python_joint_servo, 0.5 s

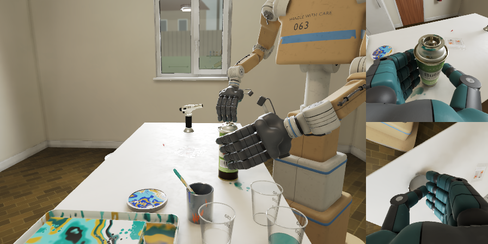R joints -50 39 125 40 -46 -13, 175 -380 79, 38 14 -91, 88 26 41, 0, tips 0 -9 178, 43 8 182, 14 8 182, -14 8 182, -43 8 182. L joints 29 5 48 73 -60 -2, 621 12 103, 33 -82 -47, -93 -37 0, 59, tips 0 52 180, 43 -32 183, 14 -33 183, -14 -32 183, -43 -32 183. Torso joints 643. Camera 1227 492 365, -62 -75 -22, -77 64 -1
right.servo_j([-0.871, 0.688, 2.174, 0.697, -0.810, -0.235])
right.gripper.move(0.000)
right.move_thumb(0.000, -0.009, 0.178)
right.move_index(0.043, 0.008, 0.182)
right.move_middle(0.014, 0.008, 0.182)
right.move_ring(-0.014, 0.008, 0.182)
right.move_little(-0.043, 0.008, 0.182)
left.servo_j([0.506, 0.080, 0.830, 1.266, -1.052, -0.035])
left.gripper.move(0.059)
left.move_thumb(0.000, 0.052, 0.180)
left.move_index(0.043, -0.032, 0.183)
left.move_middle(0.014, -0.033, 0.183)
left.move_ring(-0.014, -0.032, 0.183)
left.move_little(-0.043, -0.032, 0.183)
torso.move(0.643)

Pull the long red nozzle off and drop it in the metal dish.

right.servo_j([-0.846, 0.635, 2.139, 0.692, -0.824, -0.284])
right.move_thumb(0.000, 0.008, 0.170)
right.move_index(0.043, -0.001, 0.178)
right.move_middle(0.014, -0.001, 0.178)
right.move_ring(-0.014, -0.006, 0.175)
right.move_little(-0.043, -0.001, 0.178)
left.servo_j([0.505, 0.079, 0.828, 1.268, -1.050, -0.041])
left.gripper.move(0.044)
left.move_thumb(0.000, 0.036, 0.178)
left.move_index(0.043, -0.025, 0.181)
left.move_middle(0.014, -0.025, 0.181)
left.move_ring(-0.014, -0.025, 0.181)
left.move_little(-0.043, -0.025, 0.181)
